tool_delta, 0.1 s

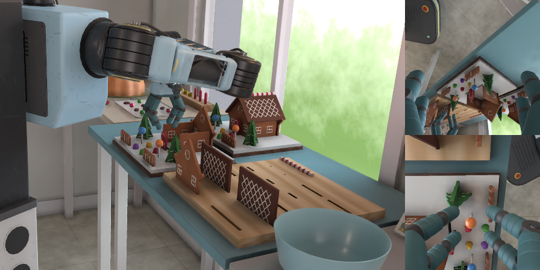R -85 391 1405, 1 100 1, -89 2 -46, 30, tips 19 -23 131, 19 24 131, -19 23 131, -19 -23 131. L -394 308 1635, 42 90 -14, 34 0 94, 112, tips 19 66 131, 19 -66 131, -19 -66 131, -19 66 131. Base. Camera 1352, 2 29 96, 100 -6 0

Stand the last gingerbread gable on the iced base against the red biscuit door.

R568503481499501500499t500500500i500500500m500500500r500500500 L500500500500500500500 B500500500
